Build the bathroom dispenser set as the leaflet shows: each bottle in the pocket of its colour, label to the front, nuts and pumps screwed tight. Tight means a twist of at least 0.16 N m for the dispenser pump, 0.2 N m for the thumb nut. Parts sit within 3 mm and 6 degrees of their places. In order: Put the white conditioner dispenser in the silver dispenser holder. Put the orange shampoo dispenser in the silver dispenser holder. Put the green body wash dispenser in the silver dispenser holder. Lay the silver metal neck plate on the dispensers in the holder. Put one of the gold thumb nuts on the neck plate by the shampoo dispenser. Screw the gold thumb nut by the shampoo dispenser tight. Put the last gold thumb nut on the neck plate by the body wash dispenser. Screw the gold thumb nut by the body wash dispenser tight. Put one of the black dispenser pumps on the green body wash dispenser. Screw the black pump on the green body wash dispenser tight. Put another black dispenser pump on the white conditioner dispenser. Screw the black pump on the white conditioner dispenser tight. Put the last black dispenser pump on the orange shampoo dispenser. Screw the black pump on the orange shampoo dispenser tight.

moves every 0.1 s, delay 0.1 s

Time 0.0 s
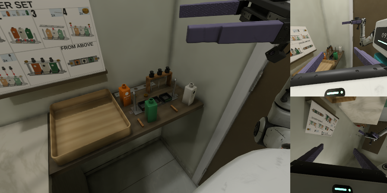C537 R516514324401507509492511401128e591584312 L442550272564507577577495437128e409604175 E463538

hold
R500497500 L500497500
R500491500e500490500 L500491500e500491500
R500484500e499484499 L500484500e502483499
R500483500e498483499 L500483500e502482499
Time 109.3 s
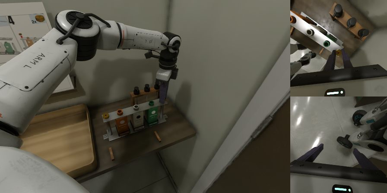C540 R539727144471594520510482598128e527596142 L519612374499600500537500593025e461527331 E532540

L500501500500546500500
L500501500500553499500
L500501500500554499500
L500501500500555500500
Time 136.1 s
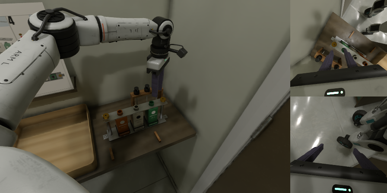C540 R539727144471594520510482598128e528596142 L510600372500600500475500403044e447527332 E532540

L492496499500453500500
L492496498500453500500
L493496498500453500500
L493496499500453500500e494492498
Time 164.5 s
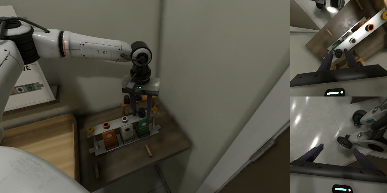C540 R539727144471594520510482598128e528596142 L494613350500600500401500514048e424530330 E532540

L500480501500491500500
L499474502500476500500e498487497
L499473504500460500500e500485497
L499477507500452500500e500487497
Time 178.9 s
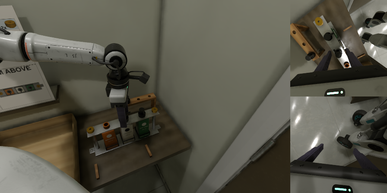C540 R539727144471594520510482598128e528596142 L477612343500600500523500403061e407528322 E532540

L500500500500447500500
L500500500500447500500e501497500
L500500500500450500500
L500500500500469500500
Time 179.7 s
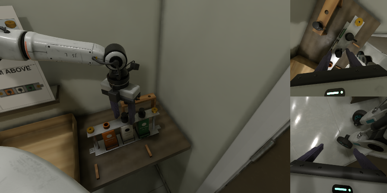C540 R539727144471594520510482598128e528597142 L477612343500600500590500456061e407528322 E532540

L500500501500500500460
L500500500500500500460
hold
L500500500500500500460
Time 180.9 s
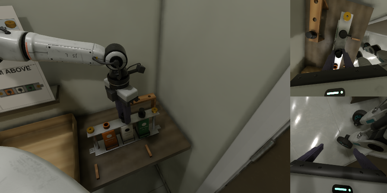C540 R539727144471594520510482598128e528597142 L477612343500600500554500416030e407528322 E532540

L500500500500553500500
L500500500500554500500e500500500
L500500500500554500500
L500500500500554500500
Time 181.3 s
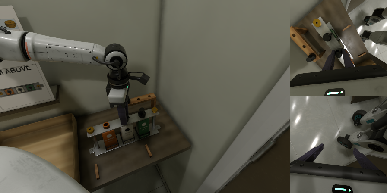C540 R539727144471594520510482598128e528596142 L477612343500600500475500403030e407529322 E532540

L500501500500553500500e499501500
L500500500500553500500
L500500500500554500500
L500500500500554500500e498499499
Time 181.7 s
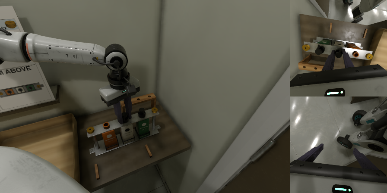C540 R539727144471594520510482598128e528597142 L477612343500600500412500452030e407530322 E532540

L500500500500553500500
L500500500500554500500
L500500500500554500500
L500501500500553500500e500500500
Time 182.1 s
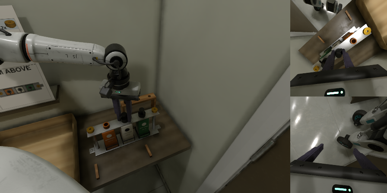C540 R539727144471594520510482598128e528596142 L477612343500600500405500532030e406530322 E532540

L500500500500553500500
L500500500500550500500
L500500500500531500500
L500500500500511500500
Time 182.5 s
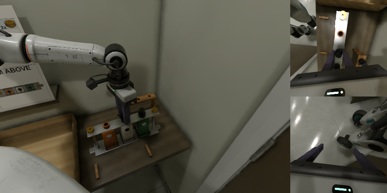C540 R539727144471594520510482598128e528596142 L477612343500600500445500584030e406530322 E532540

hold
hold
L500500500500500500531
hold
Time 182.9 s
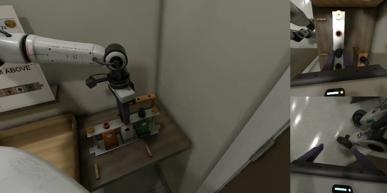C540 R539727144471594520510482598128e528596142 L477612343500600500447500585030e406531322 E532540

hold
hold
hold
hold
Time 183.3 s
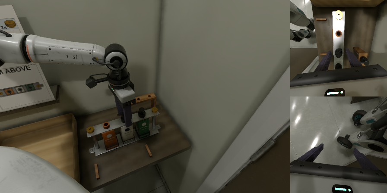C540 R539727144471594520510482598128e528596142 L477612343500600500447500585061e406531322 E532540

L500500500500496500500
L500500500500477500500e501497500
L500500500500458500500
L500500500500450500500
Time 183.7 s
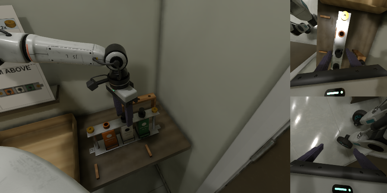C540 R539727144471594520510482598128e528596142 L477612343500600500422500562061e407530322 E532540

L500500500500448500500e500498500
L500500500500448500500
L501500500500448499500
L500500500500448500500e501498500
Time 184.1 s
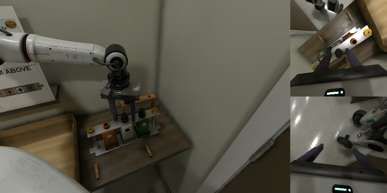C540 R539727144471594520510482598128e528597142 L477613343500600500401500488061e406530322 E532540

L500500500500448500500
L500500500500448500500
L500500500500449500500
L500500500500448500500e501497500
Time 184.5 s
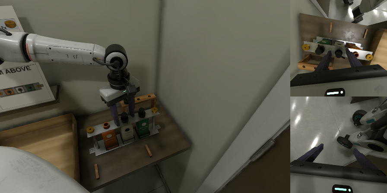C540 R539727144471594520510482598128e528596142 L477612343500600500439500421061e407530322 E532540

L500500500500448499500
L500500500500448499500
L500500500500448500500e501498500
L500500500500448500500
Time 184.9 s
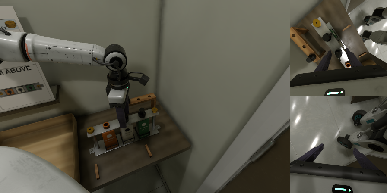C540 R539727144471594520510482598128e528596142 L477613343500600500515500401061e407529322 E532540

L500500500500448500500
L500500500500449500500e501497500
L500500500500449500500
L500500500500448500500
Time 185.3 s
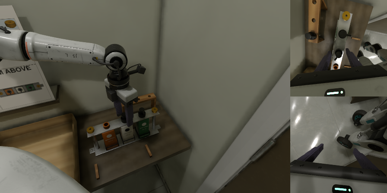C540 R539727144471594520510482598128e528596142 L477612343500600500581500441061e407528322 E532540

L500500500500448500500
L500500500500448500500e501497500
L500500500500448500500
L500500500500448500500
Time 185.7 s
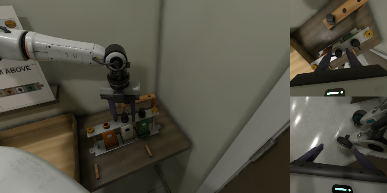C540 R539727144471594520510482598128e528596142 L477613343500600500599500517061e407528322 E532540

L500500500500448500500e502497500
L500500500500448500500
L500499500500448500500
L499500500500448500500
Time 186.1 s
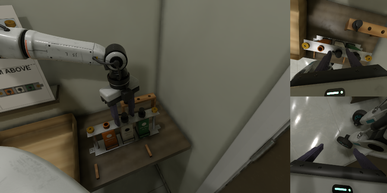C540 R539727144471594520510482598128e528596142 L477612343500600500556500583061e407527322 E532540

L500501500500452500500e501497500
L500500500500471500500
L500499500500490500500
hold
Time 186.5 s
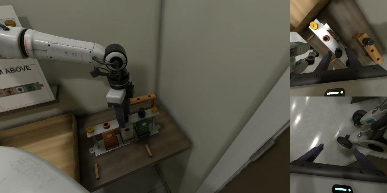C540 R539727144471594520510482598128e528596142 L477612343500600500513500599061e407526322 E532540

hold
L500500500500500500460
L500500500500500500460
L500500500500500500460
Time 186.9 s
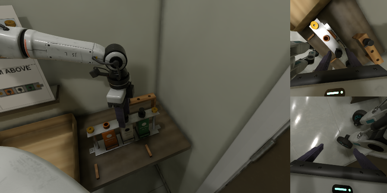C540 R539727144471594520510482598128e528596142 L477612343500600500513500599061e407526322 E532540

hold
L500500500500500500460
L500500500500501500490
L500500500500504500490
